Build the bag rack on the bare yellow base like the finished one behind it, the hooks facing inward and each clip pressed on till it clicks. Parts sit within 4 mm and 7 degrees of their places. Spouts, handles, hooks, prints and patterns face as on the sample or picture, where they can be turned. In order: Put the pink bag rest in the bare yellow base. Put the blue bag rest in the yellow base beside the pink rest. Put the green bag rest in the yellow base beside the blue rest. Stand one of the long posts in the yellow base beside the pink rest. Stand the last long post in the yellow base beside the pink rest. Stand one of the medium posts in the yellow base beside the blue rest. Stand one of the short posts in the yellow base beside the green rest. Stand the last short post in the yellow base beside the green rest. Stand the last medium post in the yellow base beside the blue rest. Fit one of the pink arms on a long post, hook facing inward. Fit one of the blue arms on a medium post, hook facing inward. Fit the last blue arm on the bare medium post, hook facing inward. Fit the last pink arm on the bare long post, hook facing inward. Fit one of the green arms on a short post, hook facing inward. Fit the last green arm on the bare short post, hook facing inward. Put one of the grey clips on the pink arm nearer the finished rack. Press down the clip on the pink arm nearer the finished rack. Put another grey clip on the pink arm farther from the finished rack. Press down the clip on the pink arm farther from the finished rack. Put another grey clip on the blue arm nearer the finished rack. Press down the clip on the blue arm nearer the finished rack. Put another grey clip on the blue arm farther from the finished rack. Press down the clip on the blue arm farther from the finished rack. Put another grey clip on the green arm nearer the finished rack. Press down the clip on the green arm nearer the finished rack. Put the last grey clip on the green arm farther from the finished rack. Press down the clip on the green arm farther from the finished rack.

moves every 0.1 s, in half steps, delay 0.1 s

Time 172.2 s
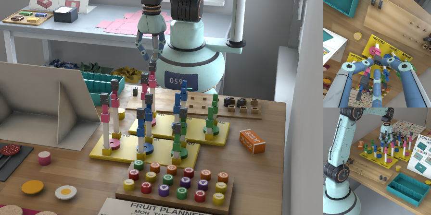C528 R493656638501600498597498476018t500484647i516509647m485508647e515563718

Rt500505500i495498500m505497500
Rt500505500i495498500m505497500
Rt500506500i495497500m505497500
Rt500505500i495497500m505497500
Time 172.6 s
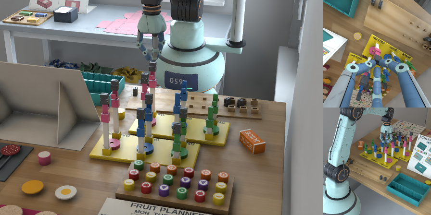C528 R493656638501600498597498476008t500489647i511507647m490506647e515563718

Rt500506500i495497500m505497500
Ri495497499
Rt500505498i495497497m506497497
R503500501t500506497i494496496m507496496
